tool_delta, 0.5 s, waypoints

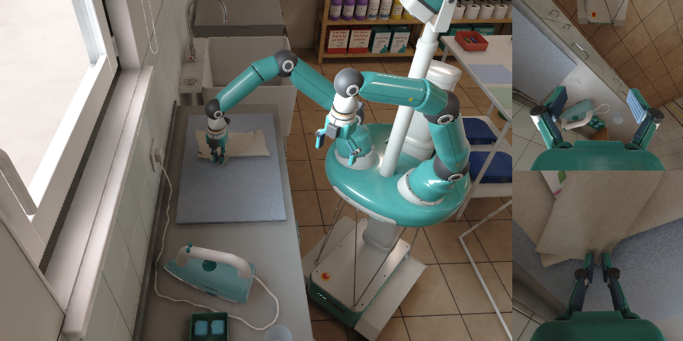R -137 1050 1167, 0 100 0, 96 0 -29, 14. L 230 755 861, 0 100 0, 74 0 -67, 96. Camera 1080, 1 69 72, 100 -1 0

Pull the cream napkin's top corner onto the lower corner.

R500492504500500500490 L499499500
